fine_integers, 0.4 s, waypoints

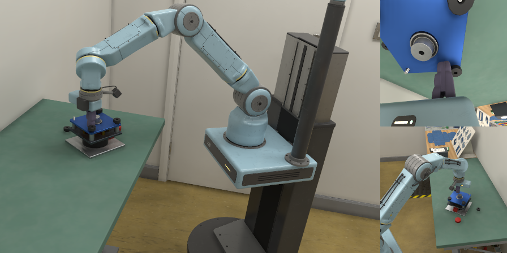R 654 66 98, -1 -1 -100, -58 81 0, 0. Base. Camera 824 1255 692, -35 -83 -44, -93 34 11
65434,6606,9781,9616,-29838,53,0,0,0,0

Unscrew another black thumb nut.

67264,9262,9785,9657,-29892,38,0,28,-19,2
